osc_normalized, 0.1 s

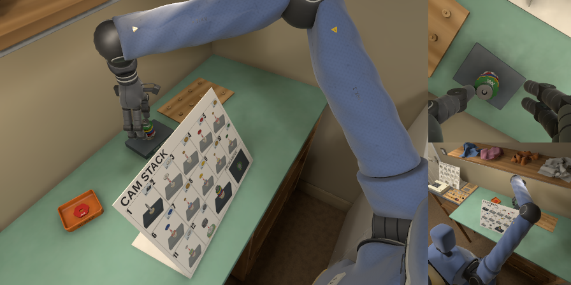R 852 -95 116, 0 0 -100, -59 81 0, 76, tips 0 -51 176, 15 48 178, -15 48 178. Base. Camera 245 228 738, 44 -49 -75, -77 -64 -3

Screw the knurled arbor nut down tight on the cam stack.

[0.006, 0.001, -0.004, 0.000, 0.000, 0.000, 0.00, 0.000, 0.014, 0.000, 0.000, 0.000, 0.000, 0.000, 0.000, 0.000, 0.000, 0.000, 0.000]
